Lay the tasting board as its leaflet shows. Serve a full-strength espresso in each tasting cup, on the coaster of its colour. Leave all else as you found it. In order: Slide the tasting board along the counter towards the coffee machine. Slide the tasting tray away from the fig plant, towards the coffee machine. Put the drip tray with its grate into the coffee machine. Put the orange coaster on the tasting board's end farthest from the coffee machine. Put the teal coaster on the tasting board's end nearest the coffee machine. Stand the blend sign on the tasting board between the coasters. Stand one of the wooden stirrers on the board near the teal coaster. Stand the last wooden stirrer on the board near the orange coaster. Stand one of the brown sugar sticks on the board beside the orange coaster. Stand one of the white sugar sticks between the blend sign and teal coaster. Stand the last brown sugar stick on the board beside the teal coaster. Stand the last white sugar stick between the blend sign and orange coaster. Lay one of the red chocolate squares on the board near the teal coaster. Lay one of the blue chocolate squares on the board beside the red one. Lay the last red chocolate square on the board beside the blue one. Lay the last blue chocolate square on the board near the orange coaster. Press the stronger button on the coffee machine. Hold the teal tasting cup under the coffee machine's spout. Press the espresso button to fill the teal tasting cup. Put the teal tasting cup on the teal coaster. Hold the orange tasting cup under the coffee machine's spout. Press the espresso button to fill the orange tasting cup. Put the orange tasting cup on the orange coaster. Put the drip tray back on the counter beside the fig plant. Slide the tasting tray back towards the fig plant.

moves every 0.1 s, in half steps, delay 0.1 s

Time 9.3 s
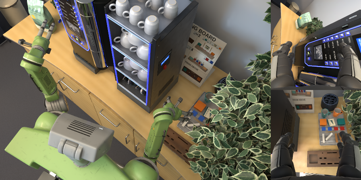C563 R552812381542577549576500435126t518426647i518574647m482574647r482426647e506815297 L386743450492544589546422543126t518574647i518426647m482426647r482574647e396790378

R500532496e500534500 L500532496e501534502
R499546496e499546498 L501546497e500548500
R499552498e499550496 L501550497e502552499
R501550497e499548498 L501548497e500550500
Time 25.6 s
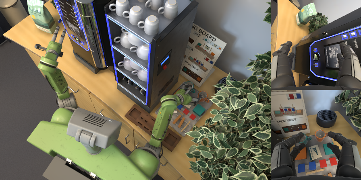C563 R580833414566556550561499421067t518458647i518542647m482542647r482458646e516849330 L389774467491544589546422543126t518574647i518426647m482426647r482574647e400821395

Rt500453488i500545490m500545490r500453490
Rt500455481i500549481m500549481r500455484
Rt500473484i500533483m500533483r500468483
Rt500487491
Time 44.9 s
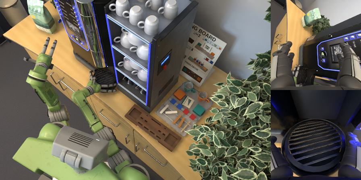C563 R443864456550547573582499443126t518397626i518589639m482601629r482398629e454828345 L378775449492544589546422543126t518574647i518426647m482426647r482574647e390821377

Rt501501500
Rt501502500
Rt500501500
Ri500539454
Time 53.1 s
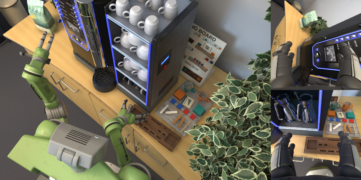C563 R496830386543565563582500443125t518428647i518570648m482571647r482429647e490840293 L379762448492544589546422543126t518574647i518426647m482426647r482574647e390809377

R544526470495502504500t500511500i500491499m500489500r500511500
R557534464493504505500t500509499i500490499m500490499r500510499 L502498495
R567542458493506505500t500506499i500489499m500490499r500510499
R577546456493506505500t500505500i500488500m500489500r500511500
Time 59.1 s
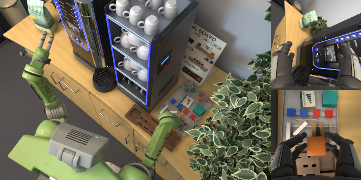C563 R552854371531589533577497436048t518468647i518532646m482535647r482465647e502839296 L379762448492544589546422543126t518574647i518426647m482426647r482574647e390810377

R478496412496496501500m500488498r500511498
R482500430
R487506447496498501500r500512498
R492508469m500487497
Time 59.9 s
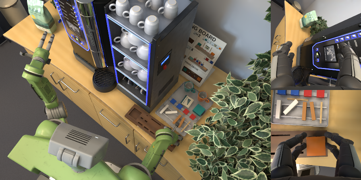C563 R549855357530590531578496438048t518468647i518532646m482534647r482465647e495840283 L379762448492544589546422543126t518574647i518426647m482426647r482574647e390810377

R501502497m500485497r500515497
R501514497499500498500
R501520497m500484497r500516497
R501516497m500484496
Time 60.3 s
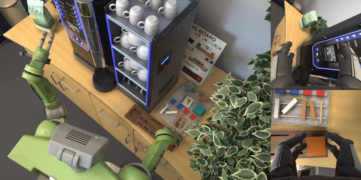C563 R549858357531590531578495438048t518468647i518532646m482534647r482465647e494841282 L379762448492544589546422543126t518574647i518426647m482426647r482574647e390810377

R501510497r500517496
R500506500m500483496
R499502503r500518496
R500502500503500501500m500482496
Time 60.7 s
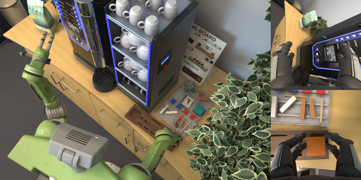C563 R549859358531590531578495438048t518468647i518532646m482534647r482466647e494842282 L379762448492544589546422543126t518574647i518426647m482426647r482574647e390810377

R501502497504500500500r500518496
R500502496504500500500r500519496
R500504494504500500500m500481496
R500504496505500502500
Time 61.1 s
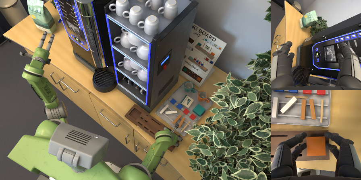C563 R549860357530589534578497437048t518468647i518532646m482534647r482466647e493843281 L379762448492544589546422543126t518574647i518426647m482426647r482574647e390810377

R500504496504498500500m500480496r500520496
R499506496
R499506496502500499500r500521496
Rm500479495
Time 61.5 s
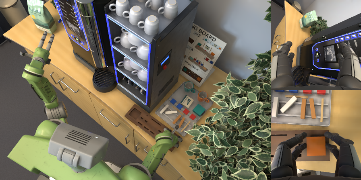C563 R549861357530588536578499438048t518468647i518532646m482535647r482466647e492844279 L379762448491544589546422543126t518574647i518426647m482426647r482574647e390810377

R501500497r500521495
Rm500478495
Rr500522495
Rt500495500i500505500m500482496r500517496
Rt500489500i500511500m500488497r500511497
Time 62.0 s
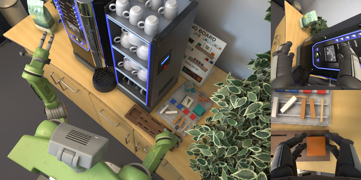C563 R549861357530588536578499438053t518465647i518534646m482535647r482466647e492844279 L379762448492544589546422543126t518574647i518426647m482426647r482574647e390810377

Rt500487500i500514500m500494498r500505498
Rm500496499r500503499
Rm500498499r500501499
Rm500500499r500499500
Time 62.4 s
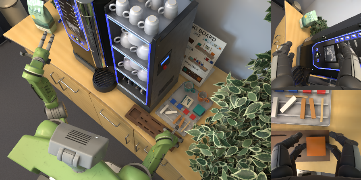C563 R549861357530588536578499438076t518454647i518546646m482536646r482464646e492844279 L379762448492544589546422543126t518574647i518426647m482426647r482574647e390810377

Rm500502500r500498500
Rm500504500r500496500
Rm500506501r500494500
Rm500508501r500492501
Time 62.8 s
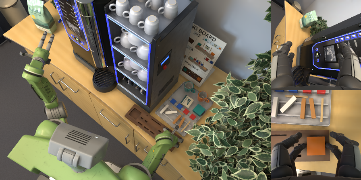C563 R549861357530588536578499438076t518454647i518546646m482539646r482460646e492844279 L379762448492544589546422543126t518574647i518426647m482426647r482574647e390810377

Rm500507501
Rr500496500
R499492498m500502500
R499474498
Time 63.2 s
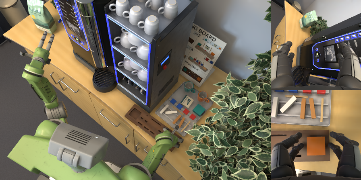C563 R549861357530588536578499438076t518454647i518546646m482546647r482454647e492844280 L379762448492544589546422543126t518574647i518426647m482426647r482574647e390810377

R501456497
R501444497
R499448498
R499470498
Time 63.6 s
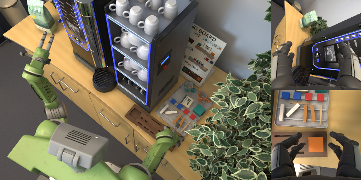C563 R549850357530588536578499438076t518454647i518546646m482546647r482454646e495840283 L379762448491544589546422543126t518574647i518426647m482426647r482574647e390810377

hold
hold
R501504508504502494500t500501500i500498500m500499500r500502500
R504510522507504489500t500502500i500497500m500498500r500503500
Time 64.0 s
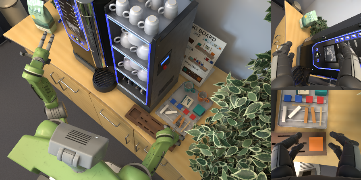C563 R549850358532587537578498437076t518454647i518546646m482546647r482454646e495840283 L379762448492544589546422543126t518574647i518426647m482426647r482574647e390810377

R512512538505504492500t500509499i500486499m500487499r500513499
R524512553501506497500t500501500i500498500m500499500r500501500
R540512566495510508500t500508499i500489499m500489498r500511499
R550510577488510519500t500498500i500504500m500504500r500496500
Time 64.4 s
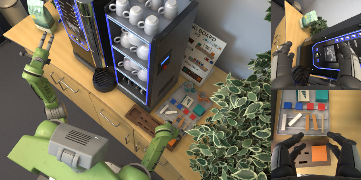C563 R554853369534587535574497433062t518460646i518538646m482539646r482461646e500841292 L379762448492544589546422543126t518574647i518426647m482426647r482574647e390810377

R558506581483510528500
R562504579483512530500i500507501r500494501
R569502577488510526500m500502500
R579500573494506517500
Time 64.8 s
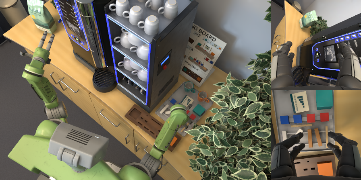C563 R567855387518596521569503428069t518458646i518542647m482542647r482458647e517829316 L379762448492544589546422543126t518574647i518426647m482426647r482574647e390810377

R587498566503500501500
R591496555510496488500
R586496542516496479500
R578494532519494476500
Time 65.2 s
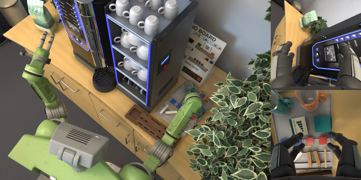C563 R588855400524594525570502429069t518458646i518543647m482542647r482458647e528823327 L379762448492544589546422543126t518574647i518426647m482426647r482574647e390810377

R565496525517494477500
R549496518515494482500
R529498508
R511498500504500494500
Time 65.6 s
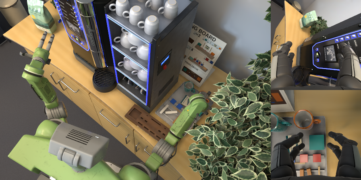C563 R597854404531589533573500431069t518458646i518543647m482542647r482458647e531825327 L379762448492544589546422543126t518574647i518426647m482426647r482574647e390810377

hold
hold
hold
hold
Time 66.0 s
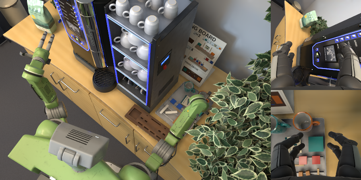C563 R597854404533588533572499431069t518458646i518543647m482542647r482458647e531825327 L379762448492544589546422543126t518574647i518426647m482426647r482574647e390810377

R499514498
R499530498
R499534498503500501500
R501532497
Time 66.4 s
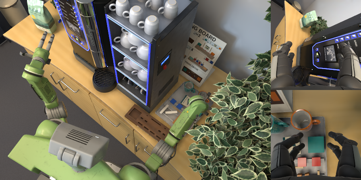C563 R597860404532588534572500431069t518458646i518543647m482542647r482458647e530828326 L379762448492544589546422543126t518574647i518426647m482426647r482574647e390810377

R501526497
R499520498
hold
R499502498
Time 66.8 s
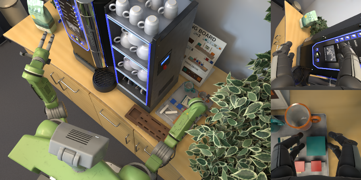C563 R597864404532588534572500431069t518458646i518543647m482542647r482458647e530830325 L379762448492544589546422543126t518574647i518426647m482426647r482574647e390810377

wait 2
Rt500503500i500497500m500497500r500503500
Rt500505500i500492500m500492500r500508500
Rt500505500i500490500m500495500r500510500
Rt500505500i500495500m500495500r500505500
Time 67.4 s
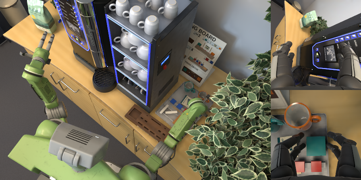C563 R597864404532588534572500431057t518463646i518535647m482538647r482465647e530830325 L379762448492544589546422543126t518574647i518426647m482426647r482574647e390810377

Rt500505500i500496500m500499500r500504500
Rt500501500i500499500r500501500
Rt500504499i500491498m500491499r500510498
R499498498t500511497i500482495m500480496r500519495
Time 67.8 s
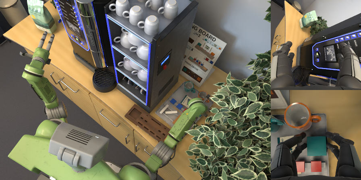C563 R597864404532588534572500431050t518466646i518532646m482538647r482467647e530830325 L379762448492544589546422543126t518574647i518426647m482426647r482574647e390810377

Rt500516496i500476493m500472493r500526492
Rt500509498i500486496m500476494r500521494
R497496499t500492503i500515504m500493500r500499501
R495482498m500492500r500498501
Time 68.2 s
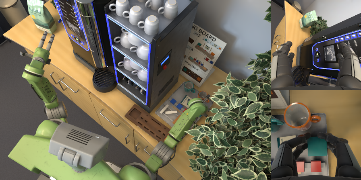C563 R597864404532588534572500431033t518473645i518522645m482538647r482467647e530830325 L380762448491544589546422543126t518574647i518426647m482426647r482574647e390810377

R490470495i500516504m500491500
R472472487m500491499
R450480476498498501500m500492499
R430484468499498503500m500492499r500505499
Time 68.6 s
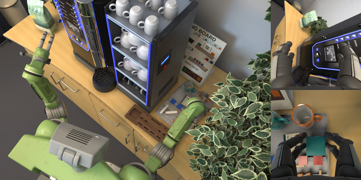C563 R591859402532588534573500432047t518469647i518532647m482534647r482463647e526831323 L379762448491544589546422543126t518574647i518426647m482426647r482574647e390810377

R418484463m500492499r500506499
R408484460499498503500r500508499
R404482459m500492499r500509499
R404482459499498503500r500510499
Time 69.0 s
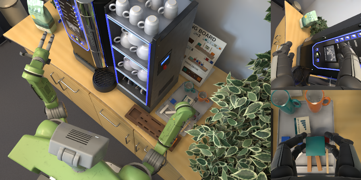C563 R572855394531588535574501433047t518468647i518532647m482533647r482463647e515835315 L379762448491544589546422543126t518574647i518426647m482426647r482574647e390810377

R403484457499498503500r500511499
R403484457498498505500r500511498
R403484457498496505500m500491498r500512498
R402484462r500512498
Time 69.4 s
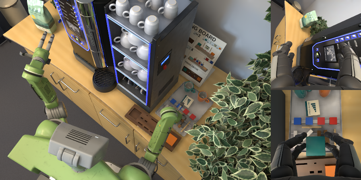C563 R551851386529589536575502434047t518468647i518532647m482534647r482464647e505838305 L379762448491544589546422543126t518574647i518426647m482426647r482574647e390810377

R400486467499498503500m500490498r500512498
R399490480499498503500r500513498
R396496496497498503500m500489498
R397504517498498505500r500514497
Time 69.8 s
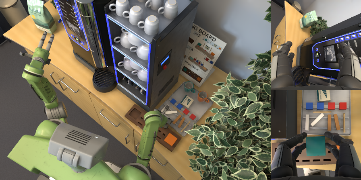C563 R529849382528589536576503435047t518468647i518532647m482534647r482465647e498838298 L379762448491544589546422543126t518574647i518426647m482426647r482574647e390810377

R401510533500496504500m500488497r500514497
R408516545r500515497
R414516549499498503500m500487497
R422514549500498504500m500486497r500515497
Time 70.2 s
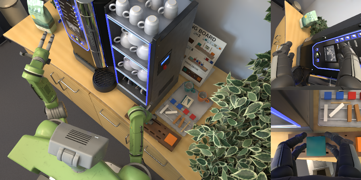C563 R509852391526590536577503436047t518468647i518532647m482535647r482466647e494837304 L379762448491544589546422543126t518574647i518426647m482426647r482574647e390810377

R433512542501496504500r500516497
R449514530m500485497
R467516519
R484510508m500484497r500517497
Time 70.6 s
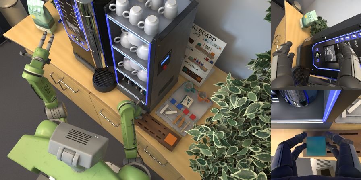C563 R497855398524590536578504438047t518468647i518532647m482535647r482466647e491837310 L379762448491544589546422543126t518574647i518426647m482426647r482574647e390810377

R494502502
Rm500483497r500518497
hold
Rm500482497r500518496
Rr500518496
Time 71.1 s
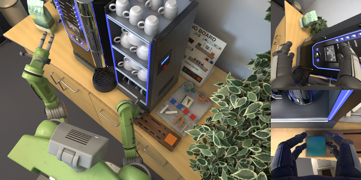C563 R496856399524590536578505438047t518468647i518532647m482535647r482466647e491838310 L379762448492544589546422543126t518574647i518426647m482426647r482574647e390810377

R503504497m500481496r500519496
R502516495
R502520495m500480496
R503514497r500520495
R503508497m500479495
